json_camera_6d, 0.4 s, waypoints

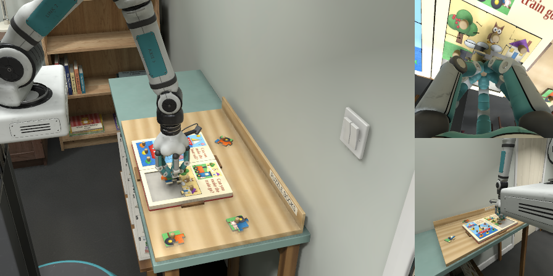R -108 106 1414, -1 85 53, -28 50 -82, 6, tips 0 -11 144, 10 -4 145, 7 9 144, -7 9 144, -11 -4 144. Base. Camera 911, 1 -85 -53
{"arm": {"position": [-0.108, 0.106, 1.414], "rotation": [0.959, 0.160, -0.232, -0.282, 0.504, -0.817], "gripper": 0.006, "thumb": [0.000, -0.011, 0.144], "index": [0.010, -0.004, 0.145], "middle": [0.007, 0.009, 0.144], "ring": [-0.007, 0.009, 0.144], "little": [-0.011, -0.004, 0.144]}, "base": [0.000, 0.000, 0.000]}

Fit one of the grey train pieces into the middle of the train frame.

{"arm": {"position": [-0.108, 0.117, 1.421], "rotation": [0.960, 0.160, -0.230, -0.280, 0.503, -0.818], "gripper": 0.000, "thumb": [0.000, 0.002, 0.136], "index": [-0.010, 0.004, 0.130], "middle": [-0.005, -0.007, 0.131], "ring": [0.006, -0.008, 0.130], "little": [0.010, 0.003, 0.130]}, "base": [0.000, 0.000, 0.000]}
